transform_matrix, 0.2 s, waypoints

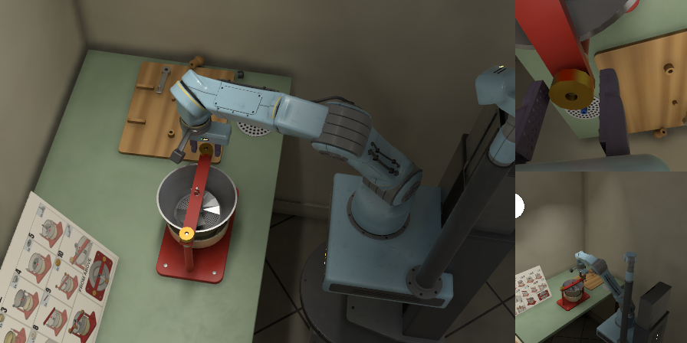R 528 49 190, 0 0 -100, 100 -4 0, 43. Base. Camera 324 932 1473, 4 -55 -84, -99 -13 4
matrix: 0.041 0.999 0.003 0.528 0.999 -0.041 0.001 0.049 0.001 0.003 -1.000 0.190; gripper: 0.043
base: 0.000 0.000 0.000

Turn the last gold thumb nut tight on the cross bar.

matrix: -0.676 0.737 0.003 0.523 0.737 0.676 0.004 0.063 0.001 0.004 -1.000 0.191
